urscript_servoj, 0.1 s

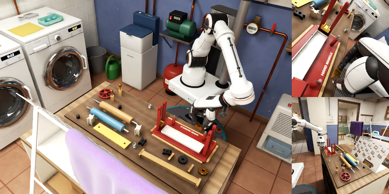R joints -55 25 87 -64 117 102, 431 351 64, 0 0 -100, 15 -99 0, 11, tips 22 43 176, 22 88 177, 10 63 90, -14 59 81, -31 59 73. Torso joints 385. Base. Camera 1182 786 909, -51 -57 -64, -76 65 2
servoj([-0.9650, 0.4399, 1.5269, -1.1084, 2.0432, 1.7729])
rq_move(235)
set_thumb([0.022, 0.043, 0.176])
set_index([0.022, 0.088, 0.177])
set_middle([0.010, 0.063, 0.090])
set_ring([-0.014, 0.059, 0.081])
set_little([-0.031, 0.059, 0.073])
set_torso([0.385])
set_base([0.000, 0.000, 0.0000])

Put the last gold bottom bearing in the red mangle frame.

servoj([-0.9146, 0.3723, 1.5390, -1.1625, 2.0878, 1.6752])
rq_move(255)
set_thumb([0.023, 0.057, 0.172])
set_index([0.024, 0.075, 0.173])
set_middle([0.010, 0.064, 0.089])
set_ring([-0.014, 0.060, 0.079])
set_little([-0.030, 0.059, 0.072])
